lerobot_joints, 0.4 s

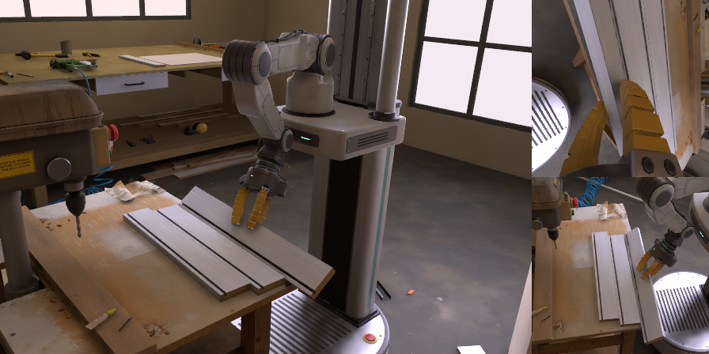R joints -19 82 142 -83 -75, 374 106 43, 59 20 -79, 80 0 60, 32. Torso joints 560. Camera 1085 956 599, -63 -69 -36, -75 66 3
{"j1.pos": -18.5, "j2.pos": 82.2, "j3.pos": 142.1, "j4.pos": -82.5, "j5.pos": -75.1, "grip.pos": 32, "t1.pos": 560.3}

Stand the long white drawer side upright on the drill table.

{"j1.pos": -18.0, "j2.pos": 71.1, "j3.pos": 140.1, "j4.pos": -60.1, "j5.pos": -72.2, "grip.pos": 26, "t1.pos": 560.4}
